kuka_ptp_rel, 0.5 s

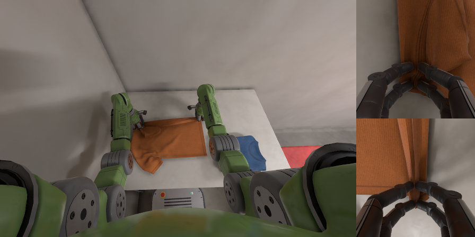R joints -3 10 40 44 39 -117 38, 571 -174 25, 0 0 -100, 100 6 0, 0, tips 19 -10 145, 18 7 144, -18 8 144, -18 -8 144. L joints 8 3 39 55 145 123 135, 535 228 22, 0 -14 -99, -100 -7 1, 6, tips 19 11 146, 18 -11 147, -18 -12 146, -18 10 146. Torso joints 727. Base. Head -3 58. Camera 103 -3 779, 53 -3 -85, -5 -100 0

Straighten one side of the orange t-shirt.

R: PTP_REL {A1 -0.01, A2 -0.05, A3 0.03, A4 0.04, A5 0.00, A6 -0.01, A7 0.01}
R: GRIP(0.0)
L: PTP_REL {A1 -0.45, A2 -0.95, A3 1.70, A4 0.73, A5 -1.51, A6 2.18, A7 -0.70}
L: GRIP(7.8)
L: SET_thumb({thumb_x 0.0, thumb_y 0.9, thumb_z 0.0})
L: SET_index({index_x 0.0, index_y -1.1, index_z 0.8})
L: SET_middle({middle_x 0.0, middle_y -1.6, middle_z 0.3})
L: SET_ring({ring_x 0.0, ring_y 1.0, ring_z 0.0})
